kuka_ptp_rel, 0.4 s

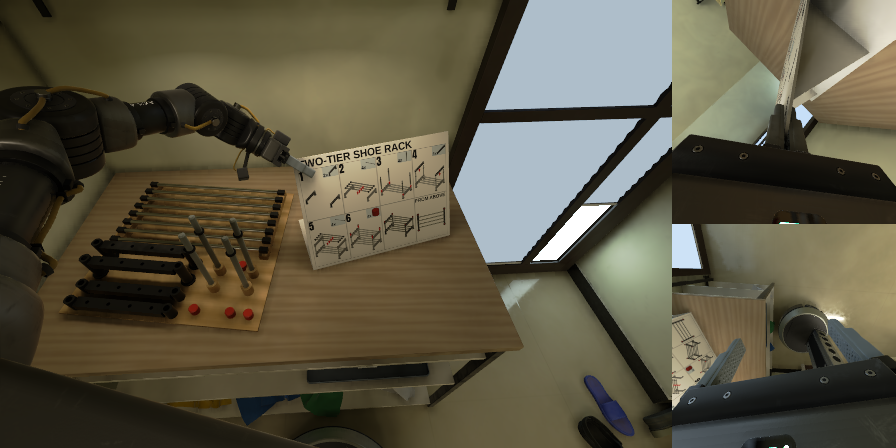R joints 151 59 -133 126 -84 30 -155, 382 -419 394, 0 0 -100, -84 -54 0, 110. L joints 88 37 -109 64 -28 48 94, 670 207 233, 9 -82 -57, 75 43 -50, 3. Torso joints 842. Head 13 49. Camera 126 17 705, 64 14 -76, 22 -98 0

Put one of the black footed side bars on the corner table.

L: PTP_REL {A1 -0.08, A2 -0.10, A3 0.01, A4 -0.19, A5 0.05, A6 0.12, A7 -0.05}
L: GRIP(29.8)
